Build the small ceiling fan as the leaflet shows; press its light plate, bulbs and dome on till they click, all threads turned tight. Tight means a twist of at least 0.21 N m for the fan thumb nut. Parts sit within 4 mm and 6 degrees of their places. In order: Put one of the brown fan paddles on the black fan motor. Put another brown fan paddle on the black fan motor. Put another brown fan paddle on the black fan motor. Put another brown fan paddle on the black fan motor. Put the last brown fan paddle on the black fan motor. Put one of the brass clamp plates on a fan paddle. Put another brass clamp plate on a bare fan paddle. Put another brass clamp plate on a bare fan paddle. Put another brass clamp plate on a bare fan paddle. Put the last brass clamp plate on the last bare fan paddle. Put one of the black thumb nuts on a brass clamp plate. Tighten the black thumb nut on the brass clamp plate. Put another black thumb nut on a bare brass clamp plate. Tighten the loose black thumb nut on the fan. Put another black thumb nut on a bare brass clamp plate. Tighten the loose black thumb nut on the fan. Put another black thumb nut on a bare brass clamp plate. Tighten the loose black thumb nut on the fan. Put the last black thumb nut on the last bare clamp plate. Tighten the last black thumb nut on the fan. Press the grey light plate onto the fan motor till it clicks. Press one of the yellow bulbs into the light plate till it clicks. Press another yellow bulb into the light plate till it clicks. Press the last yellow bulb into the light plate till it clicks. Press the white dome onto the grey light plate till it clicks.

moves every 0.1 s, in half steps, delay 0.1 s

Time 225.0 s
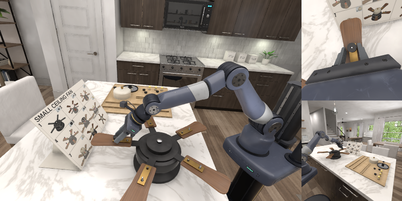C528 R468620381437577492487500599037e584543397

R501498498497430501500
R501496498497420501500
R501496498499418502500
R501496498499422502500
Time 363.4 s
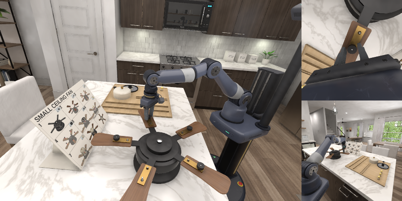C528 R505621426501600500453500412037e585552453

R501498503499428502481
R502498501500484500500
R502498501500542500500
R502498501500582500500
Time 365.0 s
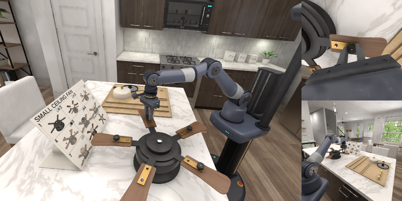C528 R504621426499600500443500582026e585552453

R505500503499610497500
R505498503499608497500
R506498501499606497500
R506498501499592497500
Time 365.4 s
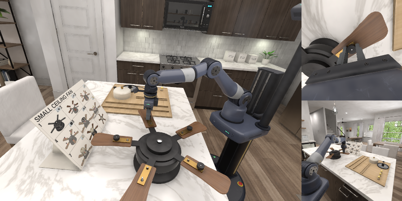C528 R504621426499600500521500598026e585552453

R506498501499574497500
R506498501499542497500
R506498501499514497500
hold
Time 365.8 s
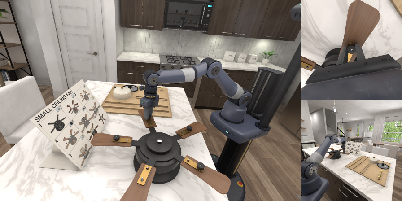C528 R504621426499600500561501579026e585552453

hold
R504498500499530497500
R504498500499562497500
R504498500501572498500
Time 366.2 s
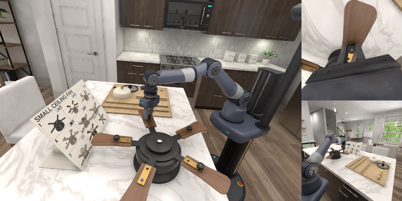C528 R504621426499600500573501568026e585552453

R504498500501568498500
R504498500501544498500
hold
R504498500499504497500
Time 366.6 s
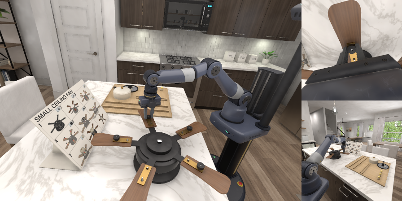C528 R504621426499600500593501536026e585552453

hold
hold
R504498500500502500512
hold
hold
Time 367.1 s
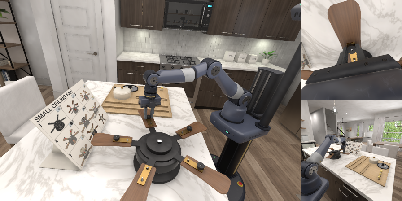C528 R504621426499600500594501535029e585552453

R502500501
R502496501
R502472501
R502450501498500499508
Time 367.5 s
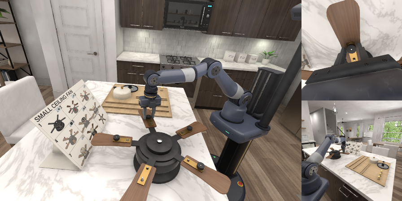C528 R505621426500600500594500534038e585552453

R502456501
R501476503
R501490503
hold
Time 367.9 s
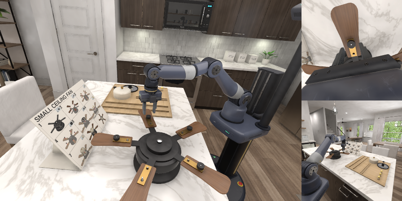C528 R505613426500600499594500534046e585551453

hold
hold
B499499500
B498495500
B495490500
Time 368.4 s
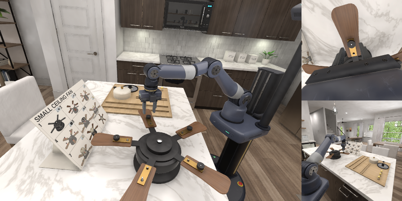C528 R504613426500600499594500534046e585551453

B492484500
B489479500
B487474499
B485469499
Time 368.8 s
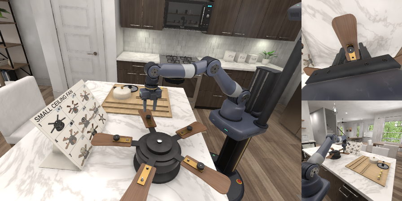C528 R505613433500600499594500534046e586551460

B483464500
B480460500
B477456499
B476452499
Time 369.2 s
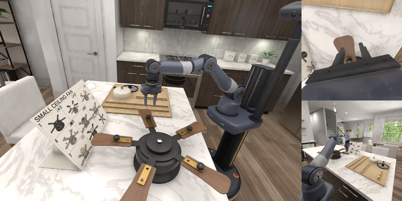C528 R506613451500600499594500534046e587551477

B474447500
B473445500
B471442499
B470440499
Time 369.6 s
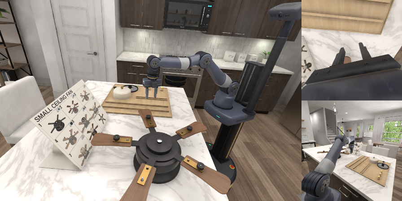C528 R507613476500600499594500534046e588551502

B469438499
B468436499
B468436499
B467435499
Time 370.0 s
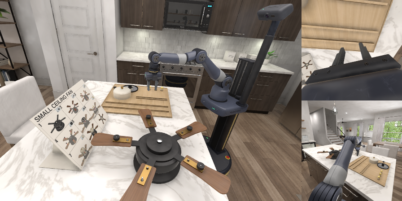C528 R509613507500600499594500534046e590551533

B467434499
B467434499
B468435499
B468436499
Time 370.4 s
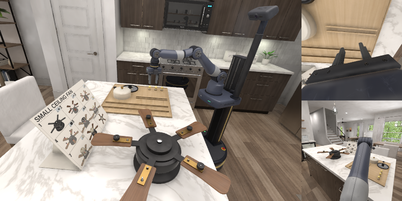C528 R512613539500600499594500533046e593551565

B469438500
B470440500
B471442499
B472444499
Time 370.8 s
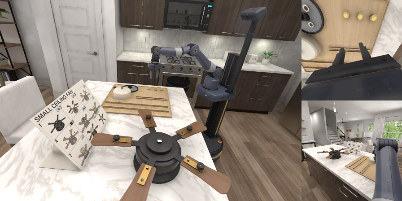C528 R514613570500600499594500533046e595551595

B474448499
B476452499
B478456499
B480460500
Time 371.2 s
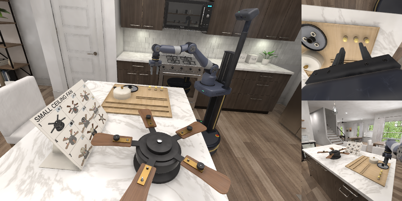C528 R516613596500600499594500533046e597551622

B482464500
B484468500
B487473499
B490478500
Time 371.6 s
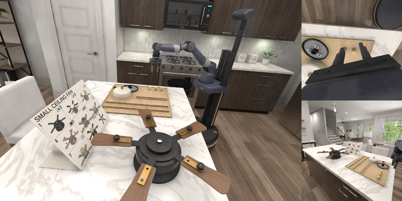C528 R517613614500600499594500533046e598551640

B492484500
B494490500
B497495500
B501497501
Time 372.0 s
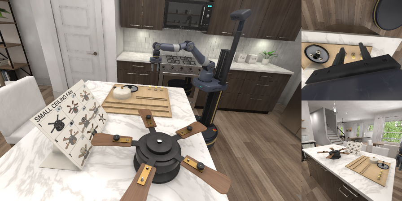C528 R517613623500600499595500533046e599551648

B506494503
B513489506
B519483510
B525479513
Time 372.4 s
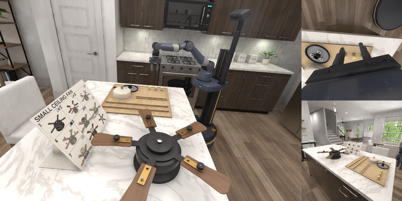C528 R515613622500600499594500534046e596551649

B530474516
B535469519
B539465521
B544462523
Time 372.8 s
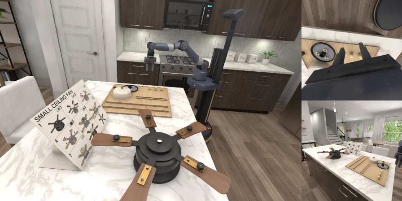C528 R502613620500600499592500538046e581551650

B547460525
B549458526
B552456527
B554454528
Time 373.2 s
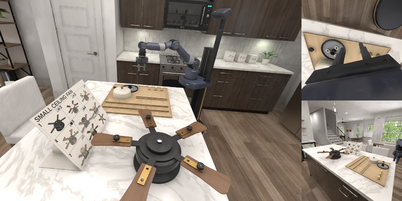C528 R481613615500600499589500545046e558551651

B553454528
B553454528
B552456528
B550457527
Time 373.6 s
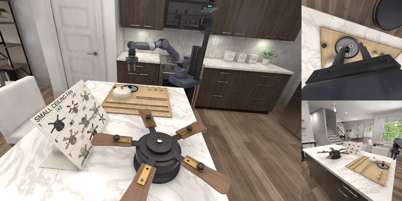C528 R458613607500600499585500552046e532551649

B547459525
R504498502 B545461524
B541464522
B536468519
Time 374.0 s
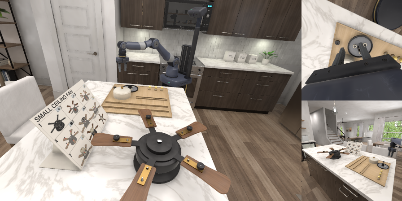C528 R438613598500600499581500559046e508551646

B531473516
B526478514
B520482511
B514487508
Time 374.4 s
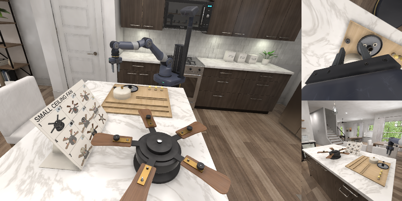C528 R424613591500600499578500563046e492551643

B508493505
hold
hold
hold
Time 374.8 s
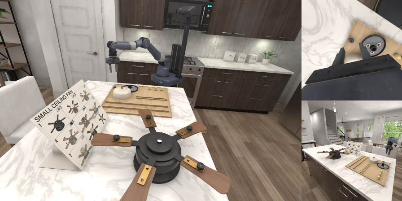C528 R421613589500600499577500564046e488551642

hold
R500504500497484501500
R503510499497464501500
R504522497496442503500
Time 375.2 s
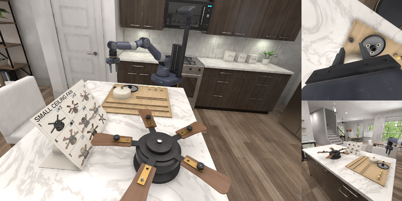C528 R421614588500600499574501568046e488551642

R506534494494424503500
R507540492493414505500
R506542494493410508500
R506544494493408508500
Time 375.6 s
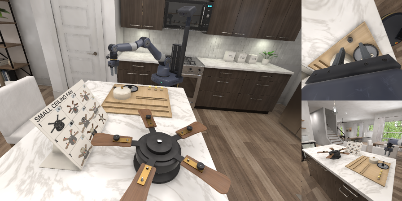C528 R422620587499600495529505595046e489550642

R506544494494408511500
R506546494494406511500
R507544492494408511500
R506544494495412513500
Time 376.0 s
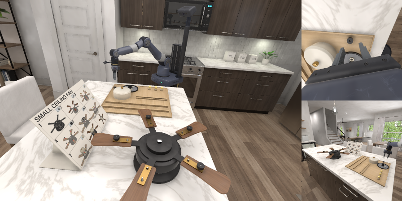C528 R423631585497599490461508592046e489549642

R507542495497414514500
R506534494498426512500
R505528496497440510500
R504524497498456508500
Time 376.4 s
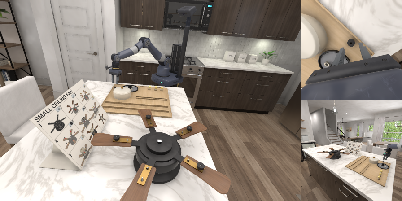C528 R424640583495599486414503551046e488550641

R503518499499470506500
hold
R499500502499496502500
hold
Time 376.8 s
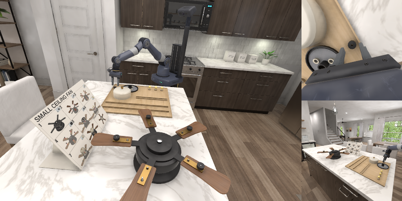C528 R424644583495599484404500529046e488551641

R501498503
hold
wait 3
R499504497498494499500
R498508495499490497500
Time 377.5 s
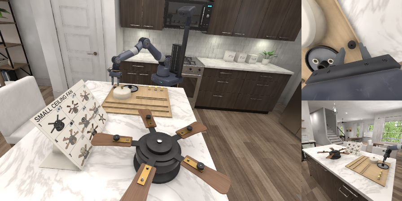C528 R424644583495598483404500529046e488551641

R497512496501490498500
R498512499500494500500
R500512500
R502512501
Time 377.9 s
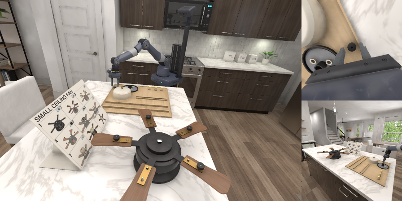C528 R423647582497599483403501523046e486554640

R502512501
R502508501
R501504503
hold
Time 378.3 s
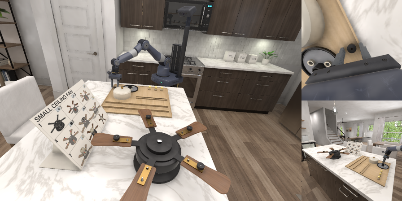C528 R423649582497598483403501523046e486555639

hold
R502498501500500500473
hold
hold
